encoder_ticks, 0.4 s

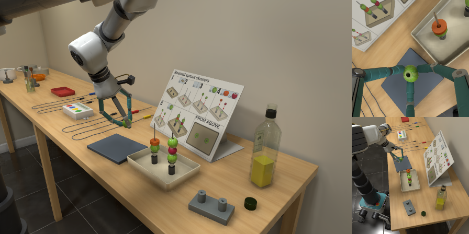R joints 110 12 -112 118 -110 57 77, 409 135 143, 36 29 -89, -70 -55 -46, 26, tips 0 -19 199, 17 10 199, -17 10 199. Torso joints 427. Camera 288 -672 474, 33 87 -36, 93 -36 0
3295,2182,779,3395,796,2691,2923,26,0,-19,199,17,10,199,-17,10,199,427

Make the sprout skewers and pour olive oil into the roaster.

3353,2316,762,3389,890,2670,2789,11,0,-15,198,11,6,197,-12,7,197,428
